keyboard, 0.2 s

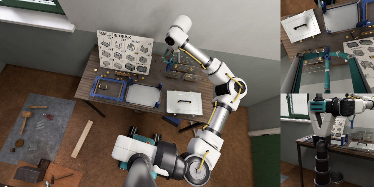R 192 779 522, 2 100 1, -61 1 79, 14, tips 0 -16 198, 11 6 198, -11 6 198. Base. Camera 1049, 0 93 36, 100 0 0

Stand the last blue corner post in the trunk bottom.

> a40 s25 e4 x14 thumb 0 -4 2 index 4 4 2 middle -4 1 1
